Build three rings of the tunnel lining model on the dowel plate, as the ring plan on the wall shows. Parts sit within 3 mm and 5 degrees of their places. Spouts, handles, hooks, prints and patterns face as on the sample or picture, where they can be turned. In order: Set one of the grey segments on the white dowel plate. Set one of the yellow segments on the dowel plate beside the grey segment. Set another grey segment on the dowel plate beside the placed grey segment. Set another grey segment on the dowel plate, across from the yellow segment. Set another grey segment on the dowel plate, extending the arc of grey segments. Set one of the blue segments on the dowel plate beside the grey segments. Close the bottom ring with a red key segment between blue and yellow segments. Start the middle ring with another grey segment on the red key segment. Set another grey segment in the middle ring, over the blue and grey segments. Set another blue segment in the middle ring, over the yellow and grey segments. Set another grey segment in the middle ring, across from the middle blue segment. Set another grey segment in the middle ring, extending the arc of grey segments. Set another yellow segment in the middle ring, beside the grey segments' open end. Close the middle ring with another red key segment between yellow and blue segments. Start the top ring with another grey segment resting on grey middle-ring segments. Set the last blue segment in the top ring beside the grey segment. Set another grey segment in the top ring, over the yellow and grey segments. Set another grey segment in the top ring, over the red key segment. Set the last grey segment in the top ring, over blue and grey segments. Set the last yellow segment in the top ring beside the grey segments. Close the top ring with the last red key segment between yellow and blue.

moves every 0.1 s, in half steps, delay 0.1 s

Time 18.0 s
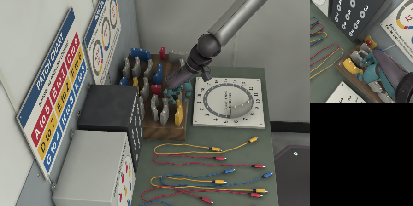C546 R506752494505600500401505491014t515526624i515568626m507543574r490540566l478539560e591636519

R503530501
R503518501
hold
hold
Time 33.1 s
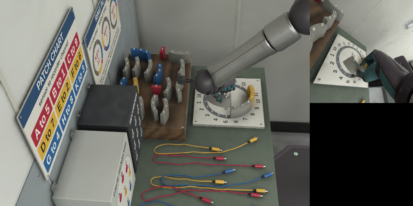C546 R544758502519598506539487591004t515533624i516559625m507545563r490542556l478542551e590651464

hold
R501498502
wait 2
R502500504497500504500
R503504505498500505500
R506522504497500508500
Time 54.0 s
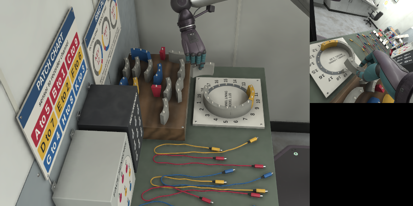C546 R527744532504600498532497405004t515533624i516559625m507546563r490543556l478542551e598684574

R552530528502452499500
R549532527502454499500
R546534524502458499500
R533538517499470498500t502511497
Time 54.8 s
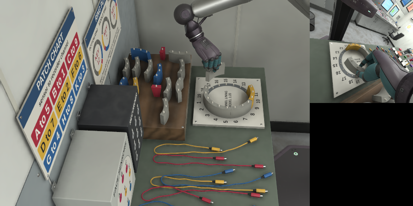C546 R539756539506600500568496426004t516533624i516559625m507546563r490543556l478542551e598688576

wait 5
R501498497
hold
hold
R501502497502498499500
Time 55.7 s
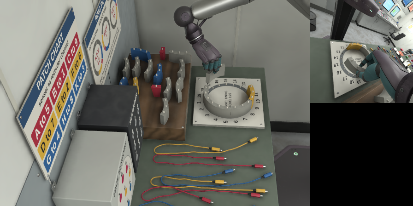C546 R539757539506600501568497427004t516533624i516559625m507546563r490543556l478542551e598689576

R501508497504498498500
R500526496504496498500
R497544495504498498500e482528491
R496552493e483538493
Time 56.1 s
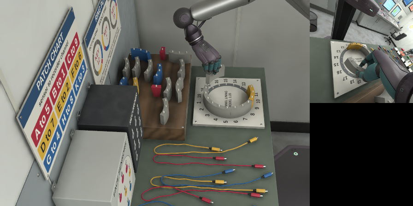C546 R539759539507600502569497428004t516533624i516559625m507546563r490543556l478542551e597689575

R495550494e485532492
R498542496e488528495
R499536498e490518494
R502528499e494516496
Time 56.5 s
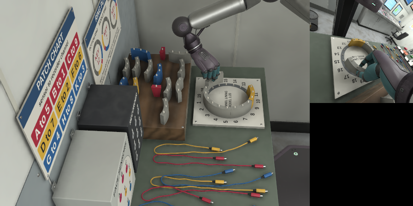C546 R538767538507600503569497428004t516533624i516559625m507546563r490543556l478542551e595694574

R502524499e494512496
R502520499e495516498
R502518499e495516498
R502514499e497514499
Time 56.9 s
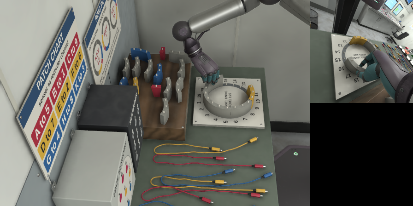C546 R538771538507600503569497428004t516533624i516559625m507546563r490543556l478542551e594697574

Re496506497
hold
hold
Ri501491497
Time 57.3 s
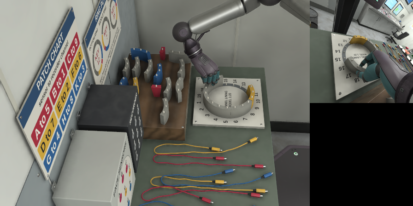C546 R538772538507600503569497428004t516533624i516559625m507546563r490543556l478542551e594697574

hold
Rt500506499i500495499
R502504499t500499500i501500500
R502502499t500498500i500502500
R502498499t500496500i500504500
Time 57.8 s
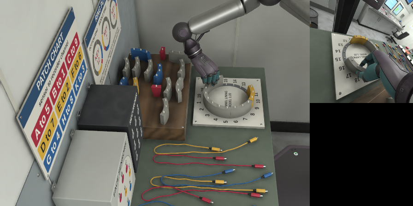C546 R538773538507600503569497428005t516533625i516560625m507546563r490543556l478542551e594697573

R502490499t499494500i499506500m500500502r500499502l500499501
R502478499t499495500m500498506r500497503l501498505
R500458500t499497500m500499504r500498506l500499503
R495432503500504500500m500499506r500499504l500498505
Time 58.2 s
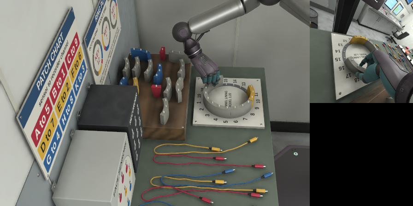C546 R538772538507600503569497428013t516527625i515566625m507545565r490542558l478541553e594697574

R481416512498514501500m500501504l500499504
R461412524495528503500r500500502
R441418534491540504500m500500502r500500502e498486496
R431426541492546506500t500501500m499500502r500500502l501500501e495492494
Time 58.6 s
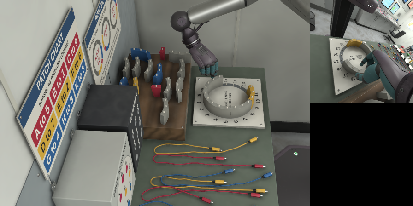C546 R535760540507600502564497424015t515526624i515567625m507545571r490540562l478539558e595691574

R429436542492548506500r500500502l501500501e491496491
R429444542493548508500m500500502r500500502e488498490
R429450540493548508500r500500502
R428454539494548510500
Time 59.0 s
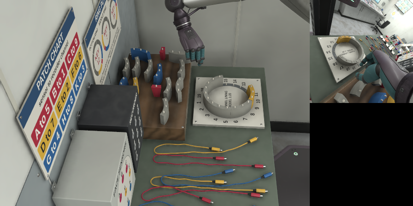C546 R523749546503600496542495409014t515527624i515567625m506544573r490540565l479539559e594690572

R429462540496550509500m500500501
R429466540496550509500
R429472540496550511500
R429478540496548511500
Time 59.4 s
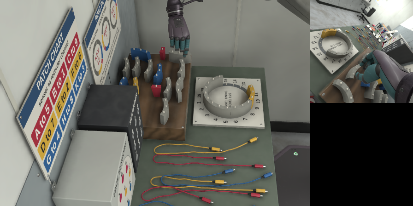C546 R511742553497600492515493401013t515527624i515567625m507544574r490540566l479539559e591689570

R429484540497548513500
R428490539499550512500
R429496538499550512500
R429500538499550512500
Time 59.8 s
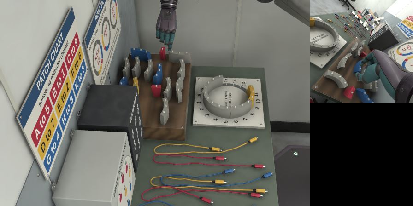C546 R498739560489599492488491401013t515527624i515567625m506544574r490540566l479539559e588690567

R429508538499550512500
R429512540501550511500
R429518538503548510500
R432522534503546510500
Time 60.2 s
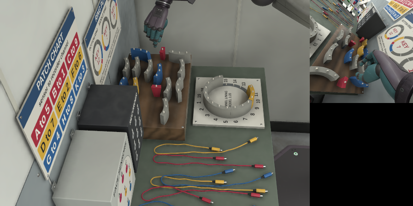C546 R486740567482598496461489409013t515527624i515567625m506544574r490540566l479539559e585692565

R445528528503538510500
R462536519502526508500
R481536512503516505500
R493530504
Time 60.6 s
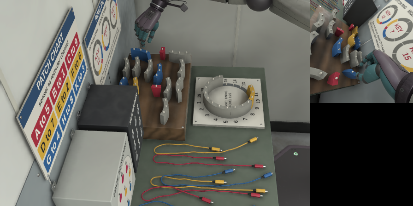C546 R476745572477597502442487420013t515527624i515567625m506544574r490540566l479539559e582696562

hold
R502508499
hold
hold
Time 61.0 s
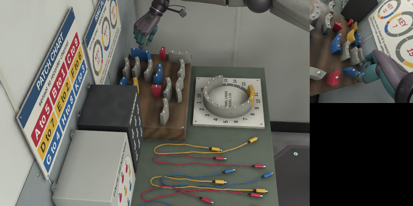C546 R474748573476597503439488421013t515527624i515567625m506544574r490540566l479539559e583697563

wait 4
R504498498
hold
hold
hold
R504506498500498500500
R504514500
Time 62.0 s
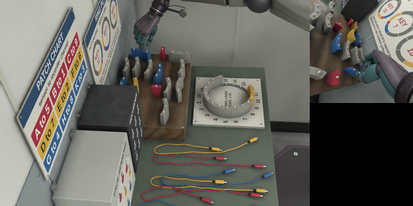C546 R474749573476597503440488421013t515527624i515567625m506544574r490540566l479539559e583697563

R504528500
R503538501
R502536499
R501530497
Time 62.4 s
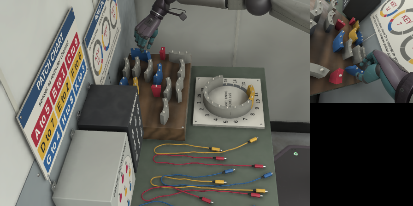C546 R475754573476597503440487421013t515527624i515567625m506544574r490540566l479539559e582700562

R503518496
hold
hold
hold
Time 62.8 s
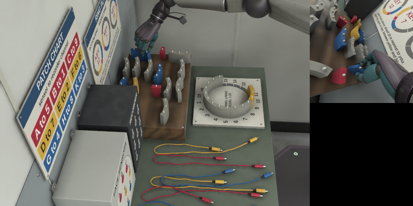C546 R474757573476597503440488421013t515527624i515567625m506544574r490540566l479539559e582702562

Rt500505500i500495500
hold
Rt499505500i500495500
Rt500505500i501495500
Rt500505500i501495500
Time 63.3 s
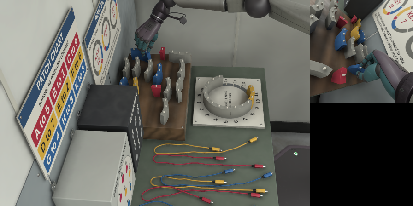C546 R475757573476597503440488421007t515531625i515562626m506544574r490540566l479539559e582702562

Rt500501500i500498500
Rt500505498i500495498m500500499r500500499
Rt501509497i501491497m500500497r500500497l500500498
R502496499t501512496i502489496
R502486499m500500497r500500497l501500497
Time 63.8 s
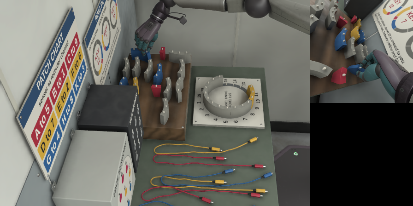C546 R474757573476597503440488421003t515533624i516560625m507544572r490540564l479539558e582702562

R504472498i502488496m500500497r500500497
R505446497m500500497r500500497l501501498e504480507
R512426496m500500497r500500497l500500498
R529424490
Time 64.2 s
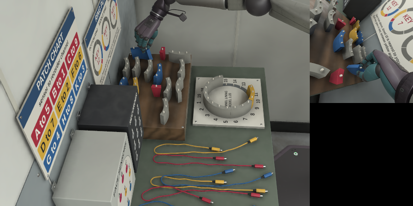C546 R475752573476597503440488421003t515534624i516560625m507544569r490540561l479540555e582700562

R552434483m500500497r500500497l500500498
R571448476
R596462468501500502500m500500497r500501498l500501498
R613476458
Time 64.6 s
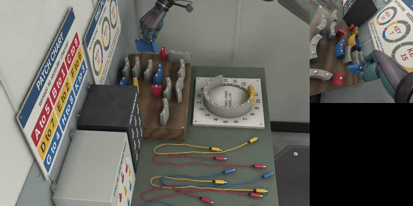C546 R482741571476597504440488421003t515534624i516559625m507544566r491540558l479540553e593691572

R630486452501498502500m500501497r499501499l500501498e638450569
R636492449501498502500e636458557
R637498447e632460543
R635502448501498502500r500502499l500501500
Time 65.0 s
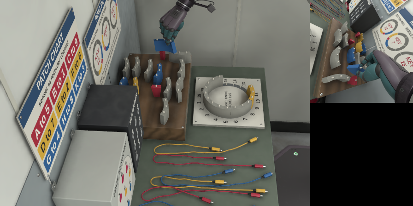C546 R503739564474597505440488421004t515534624i516559625m507545563r490541557l478541551e615682584

R635506448499498503500
R634510450
R634516450501498502500
R634520450501498502500
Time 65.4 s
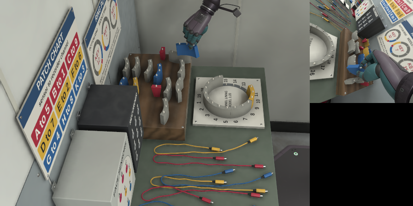C546 R524740556473596505441487420004t515534624i516559625m507545562r490543556l478542551e635675588

R632524451
R630528452501498502500
R629532453e608490488
R627538454501500502500e604496484
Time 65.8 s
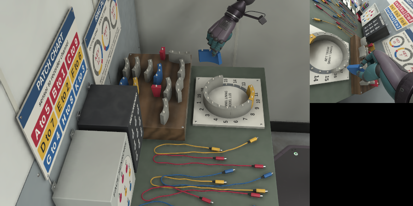C546 R546745548471596506442487420004t515534624i516559625m507545562r490543556l478542551e654671588

R619540456501500502500e598500482
R605540460
R575542471
R543540483
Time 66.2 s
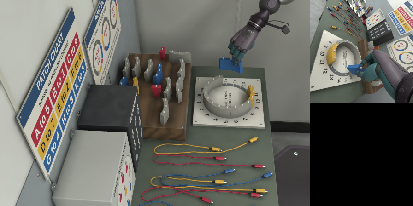C546 R565751542470595506442487420004t515534624i516559625m507545562r490543556l478542551e670670585

R518532491
R507522496
hold
hold
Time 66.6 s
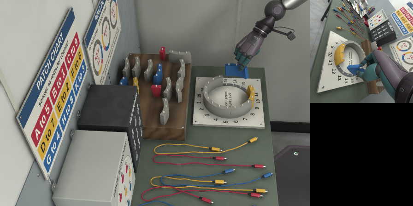C546 R569757540471595506442487420004t515534624i516559625m507545562r490543556l478542551e673672584

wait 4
R497500499
hold
hold
hold
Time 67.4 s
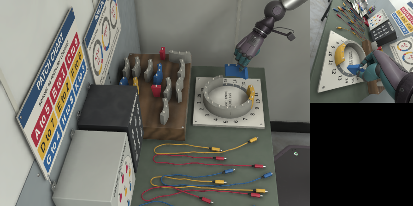C546 R568757540471595506442487420004t515534624i516559625m507545562r490543556l478542551e672672585

R500498500501500502500
R501496497504498503500
R501496497507498505500
R500510496508496507500
R501530497508496507500
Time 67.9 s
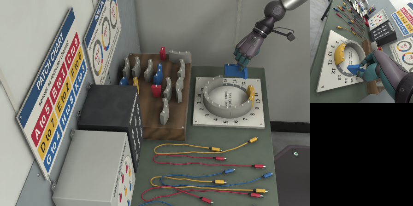C546 R568757540469595507443488419004t515534624i516559625m507545562r490543556l478542551e672672585

R496550500
R492560502
R492556502
R496548500
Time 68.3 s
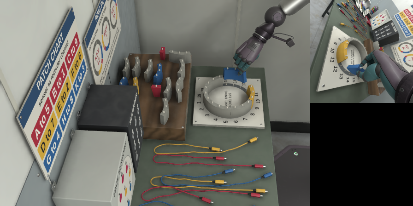C546 R567764540467594510444489418004t515534624i516559625m507545562r490543556l478542551e669674586

R500538500
R502530499
R502526499
R500522500
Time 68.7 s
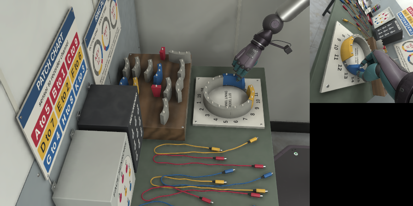C546 R567771540466594510444489418004t516534624i516559625m507545562r490543556l478542551e666678588

hold
hold
R498512501
hold
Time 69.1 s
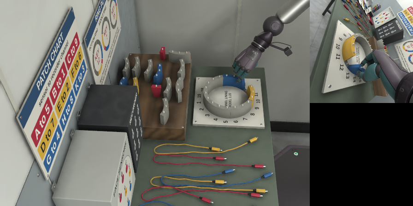C546 R567772540466594510444489418003t515534624i516560625m507545562r490543556l478542551e665678589

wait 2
R498506501t502505499i501494499
R498502501t501500500i500499500
Rt500498500i500502500
R497498499t500496500i500504499
R499488498t500494500i500506499m500500502r500499502l500499501
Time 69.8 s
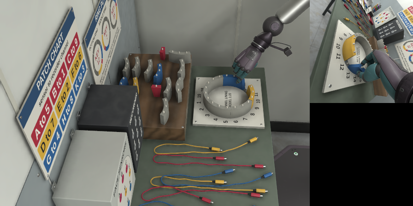C546 R567773541466594510444489418005t515533624i516561626m507545562r490543556l478542551e665679589

R497474499500502500500t500494500m500497504r500500504l501498505
R488456504501506497500t500496500m500498508r500499503l500499503
R471442510500514496500m500498508r500498506l501499505
R446440521498524492500m499500506r500498505l500499504
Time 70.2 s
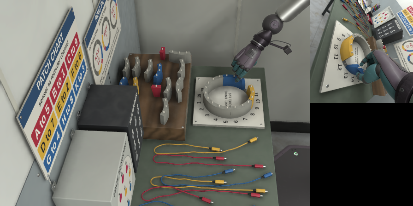C546 R566770541467594510443489418013t515527624i516567625m507543567r490542559l478540555e665676588

R423448530497534490500m500500502r500499505
R409454537496542488500i499500501m500501502r500500502
R402458541496544488500r500500502l501500501
R400460541495546489500
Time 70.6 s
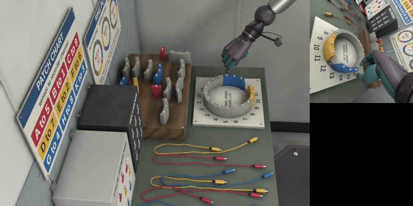C546 R556761546474596514430492429014t515526624i515568625m507543572r490540565l478539558e654661583

R400462541495546489500
R400462541493546490500
R401464543493546490500m500500501
R401466543493546490500
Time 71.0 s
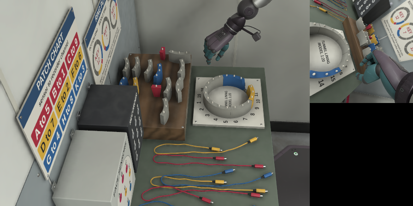C546 R540755553485598516414495450014t515526624i515568626m507543573r490540566l479539559e636648574

R401468543491546491500
R401468543492546493500
R403470542490546494500
R404472544490546494500
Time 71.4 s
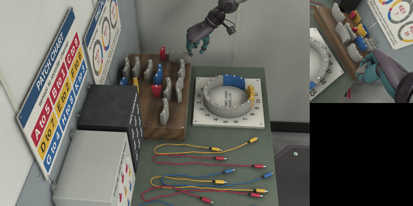C546 R524750560495599513403498474014t515526624i515568626m507543574r490540566l479539559e620643564

R404476544490546494500
R404478544488546495500
R404478541488546495500
R411482541489544496500e426536468
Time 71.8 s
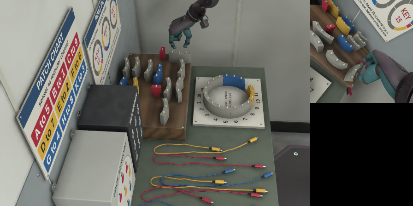C546 R508746567502600507400502500014t515526624i515568626m507543574r490540566l479539559e606644556

R420488536490540498500
R441504530493530499500
R462520519496518500500
R484526508
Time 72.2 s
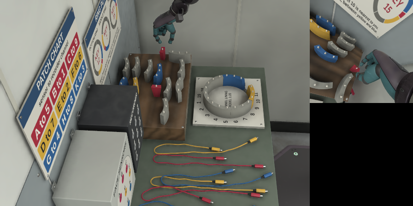C546 R494745573505600500403504523014t515526624i515568626m507543574r490540566l479539559e595650551

R495520503500504500500
hold
hold
hold
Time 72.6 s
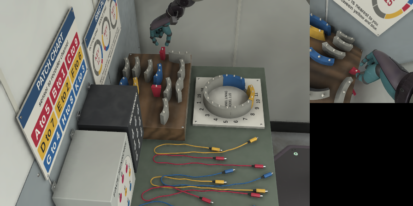C546 R491748574505600499404505527014t515526624i515568626m507543574r490540566l479539559e592653551

hold
R502508499t501501500i501495499
R502516499500502500500t501506499i501491498m500500498r500500498l500500499
R503530501t500501500i500497499m499500500r499500500l500500501
R503540501t500504499i500495499m500500499r500500499l500500499
